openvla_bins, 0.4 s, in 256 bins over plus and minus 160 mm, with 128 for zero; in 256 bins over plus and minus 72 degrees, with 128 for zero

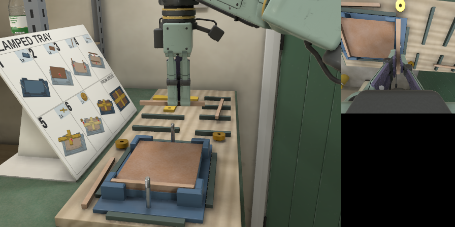R 18 -35 655, 2 94 33, 10 -33 94, 8. Base. Camera 326, -2 -94 -33

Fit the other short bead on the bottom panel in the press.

126 172 133 128 132 129 1 128 128 128
